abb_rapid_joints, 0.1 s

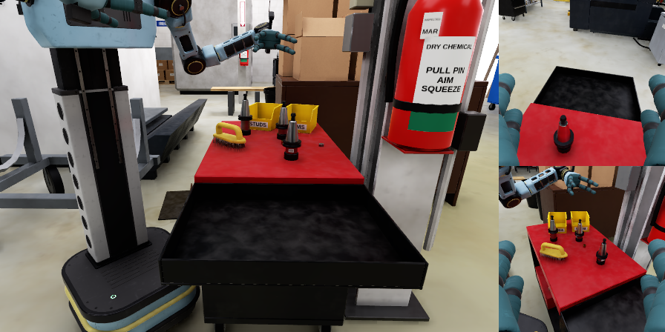R joints 39 30 -21 92 121 -90 24, 446 -70 1097, -28 94 -18, 95 30 7, 112, tips 19 -66 131, 19 66 131, -19 66 131, -19 -66 131. L joints -36 27 75 106 123 -92 26, 284 491 1042, 79 -58 -22, -58 -81 6, 112, tips 19 66 131, 19 -66 131, -19 -66 131, -19 66 131. Torso joints 695. Camera 1035 -347 1022, -68 65 -35, 69 72 0
T_ROB_R: MoveAbsJ [39.1,30.5,-21.4,92.2,120.8,-90.1,24.5], vmax, fine, tool0;
T_ROB_R: g_MoveTo 111.7;
T_ROB_R: Set_thumb [18.6,-65.8,131.2];
T_ROB_R: Set_index [18.6,65.7,131.2];
T_ROB_R: Set_middle [-18.6,65.7,131.2];
T_ROB_R: Set_ring [-18.6,-65.7,131.2];
T_ROB_L: MoveAbsJ [-35.8,26.8,74.7,105.7,122.8,-91.5,26.2], vmax, fine, tool0;
T_ROB_L: g_MoveTo 111.7;
T_ROB_L: Set_thumb [18.6,66.1,131.0];
T_ROB_L: Set_index [18.6,-66.2,131.0];
T_ROB_L: Set_middle [-18.6,-66.2,131.0];
T_ROB_L: Set_ring [-18.6,66.2,131.0];
Set_torso [695.4];

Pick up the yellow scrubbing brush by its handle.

T_ROB_R: MoveAbsJ [39.5,30.5,-21.5,92.5,120.9,-89.9,25.0], vmax, fine, tool0;
T_ROB_L: MoveAbsJ [-35.9,27.1,75.0,105.9,123.1,-91.4,26.7], vmax, fine, tool0;
Set_torso [719.2];
